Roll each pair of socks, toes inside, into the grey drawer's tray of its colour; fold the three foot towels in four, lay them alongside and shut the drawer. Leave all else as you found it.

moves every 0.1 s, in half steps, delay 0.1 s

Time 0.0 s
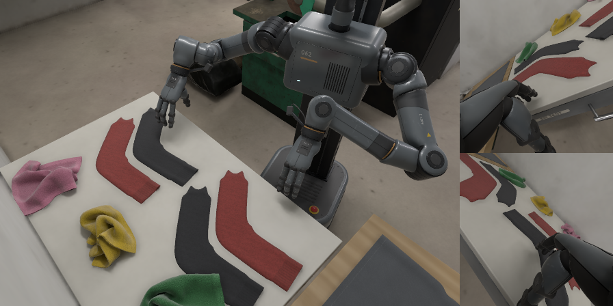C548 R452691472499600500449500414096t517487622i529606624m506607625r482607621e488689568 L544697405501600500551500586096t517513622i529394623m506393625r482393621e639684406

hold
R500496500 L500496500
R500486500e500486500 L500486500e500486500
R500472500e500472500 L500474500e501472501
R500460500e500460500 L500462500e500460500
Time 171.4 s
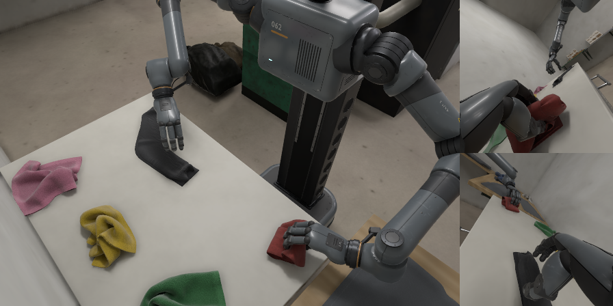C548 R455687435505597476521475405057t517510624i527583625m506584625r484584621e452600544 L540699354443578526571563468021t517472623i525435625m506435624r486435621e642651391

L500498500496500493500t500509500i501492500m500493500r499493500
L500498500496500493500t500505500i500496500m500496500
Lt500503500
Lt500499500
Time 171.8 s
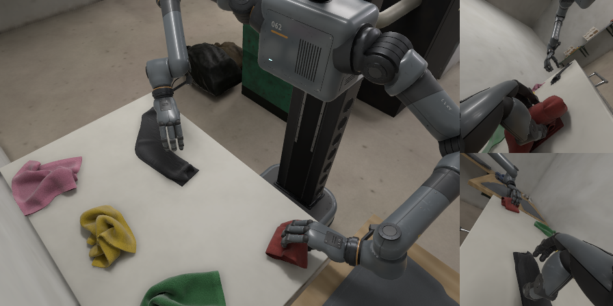C548 R455687435505597476521475405057t517510624i527583625m506584625r484584621e452600544 L540698354446581524574559467035t517480623i526428625m506428625r485428621e643648390

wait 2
L501498499t500501500i500499500m500499500r500499500
L506494497499500496500t500504500i500496500m500496500r500496500
L508488497496500490500t500503500i500497500m500497500r500497500
L508482497494500486500t500507500i501493500m500493500r499493500
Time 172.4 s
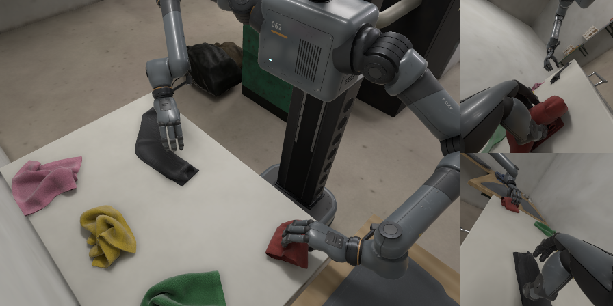C548 R455687435505597476521475405057t517510624i527583625m506584625r484584621e452600544 L541698353448582523575557466038t517481623i526426625m506426625r485425621e643647390

L507476499493500482500e514454483
L503468500490500479500e514440477
L497462500490500479500i500499500e510436476
L493460504490500476500e506430475
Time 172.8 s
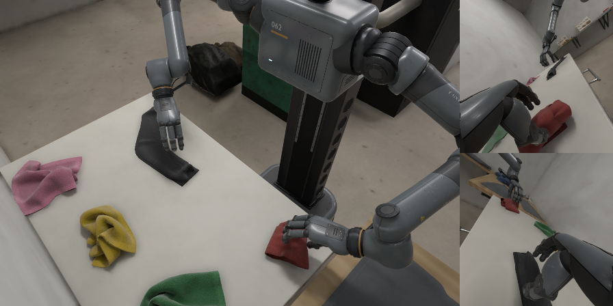C548 R455687435505597476521475405057t517510624i527583625m506584625r484584621e452600544 L543692352460590517582543463050t517486623i527420625m506420625r484420621e646638386

L492464506490500476500e498432473
L487474507489502477500
L480484509489502477500t500499500i500501500m500501500r500501500
L473490513490502479500
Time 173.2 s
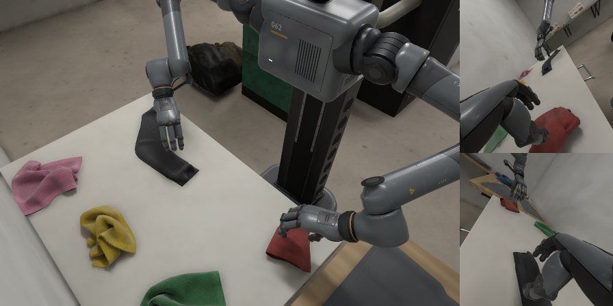C548 R455687435505597476521475405057t517510624i527583625m506584625r484584621e452600544 L541686353477597510588525460050t517487623i527420625m506420625r484419621e646623380

L470490516490502479500
L470490516491502480500m500501500r500501500
L469492514491502483500t500499500
L473496513493504487500i500501500
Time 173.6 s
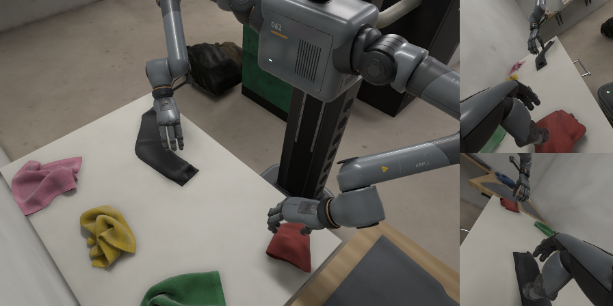C548 R455687435505597476521475405057t517510624i527583625m506584625r484584621e452600544 L535684356493600504590508457048t517486623i526421625m506421625r485420621e640616374

L479498510494504489500
L487498507
hold
hold
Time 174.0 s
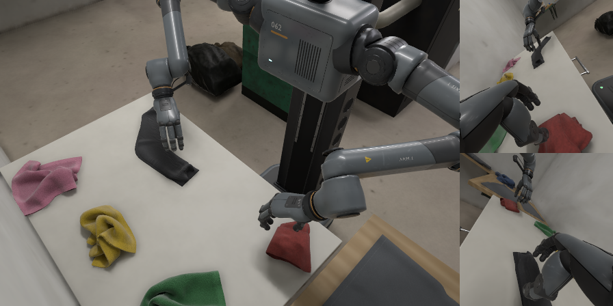C548 R455687435505597476521475405057t517510624i527583625m506584625r484584621e452600545 L532683358500600500589500455047t517485623i526422625m506421625r485421621e635618370

hold
hold
hold
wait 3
B494500500
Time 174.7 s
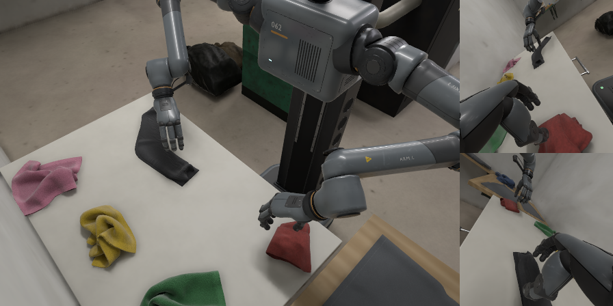C548 R455687435505597476521475405057t517510624i527583625m506584625r484584621e452600544 L532683358500600500589500455047t517485623i526422625m506421625r485421621e636618370

B480500500
B464500498
B454501493
B453501490
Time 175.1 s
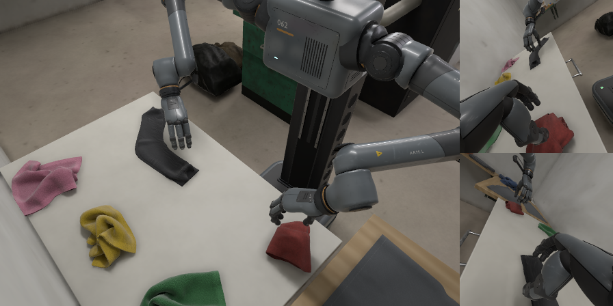C548 R463688439506597476523476406057t517510624i527583625m506584625r484584621e456600548 L541684364500600501590500457047t517485623i526422625m506421625r485421621e643618377

B459501492
B473501493
hold
hold
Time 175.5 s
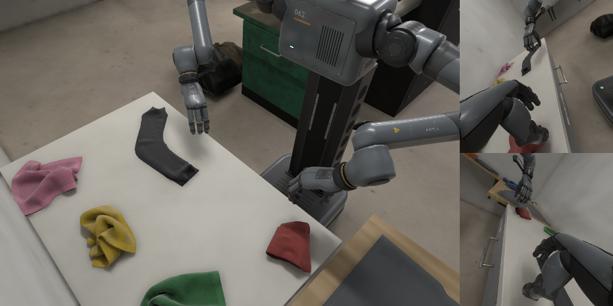C548 R474687453505597476522475406057t517510624i527583625m506584625r484584621e469600561 L551683377499600500590501456047t517485623i526422625m506421625r485421621e654618389

hold
hold
hold
hold
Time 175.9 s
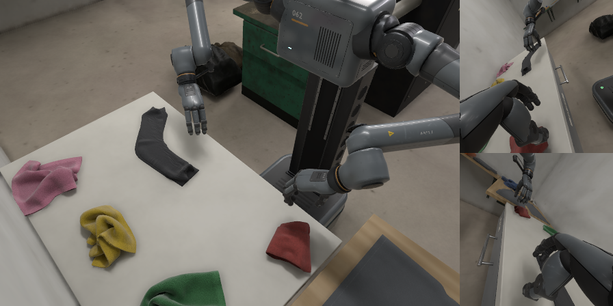C548 R472687453505597476521475405057t517510624i527583625m506584625r484584621e469600563 L549683376500600500589500455047t517485623i526422625m506421625r485421621e653618388

hold
hold
hold
hold
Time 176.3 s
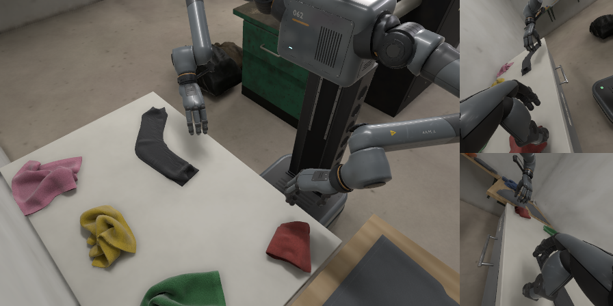C548 R473687452505597476521475405057t517510624i527583625m506584625r484584621e469600562 L550683376500600500590500455047t517485623i526422625m506421625r485421621e653618388

R493500507501508501500 L497500503 B500500500
R487500510503514500500 L493500504r500501500
R487500513501518499500 L489500506
R484500516501520499500 L487500507
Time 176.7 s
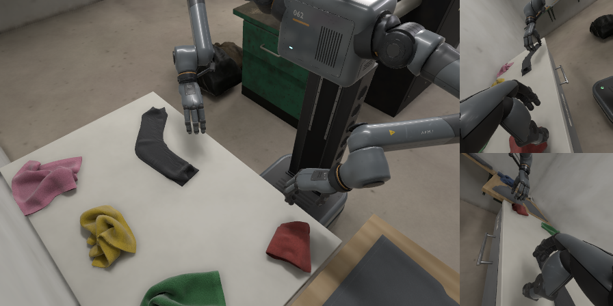C548 R471687454504597477515477404057t517510624i527583625m506584625r484584621e470601564 L549683376500600500590500456047t517485623i526422625m506421625r485421621e653619388

R483502520503524500500 L486500508
R480500520503526500500 L486500508499500499500
R479500521503528500500 L483500509t500495500i500503500m500502500
R476500521503530500500 L482500510t500499500i500501500m500501500
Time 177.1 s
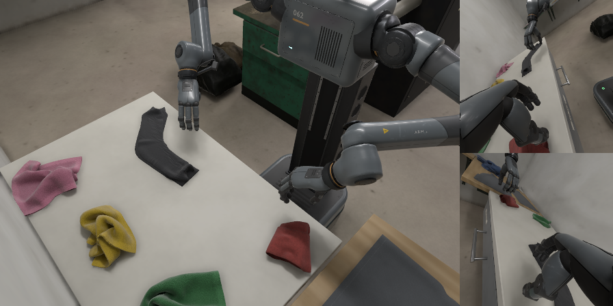C548 R467687458499598478496478402057t517510624i527583625m506584625r484584621e474604570 L546684378500600500590499455047t517485623i526422625m506421625r485422621e651621387

R473502521503530500500 L480500511500502500500t500497500i500502500m500501500
R472502523504532499500i500501500e511496511 L477500511499502499500t500501500i500499500r500501500
R473502524504534499500 L477502511
R472502523506534500500 L476502513i500499500m500501500
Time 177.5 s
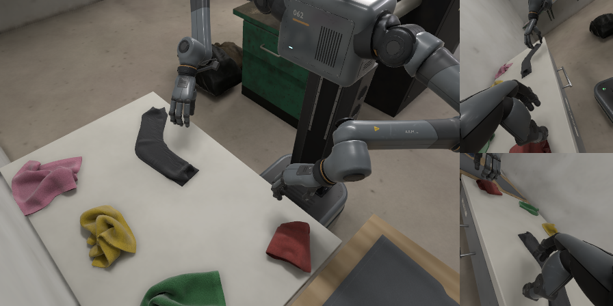C548 R460687463495598481473481406058t517510624i527584625m506584625r484584621e478605574 L541684380501600499589498455043t517483623i526423625m506422625r485422621e648625385

R472502525504536499500 L476500513i500501500
R470500527504536499500 L473500513499500499500i500501500r500501500
R470502527504536499500 L473502513
R469500525504536499500t500499500 L472500514
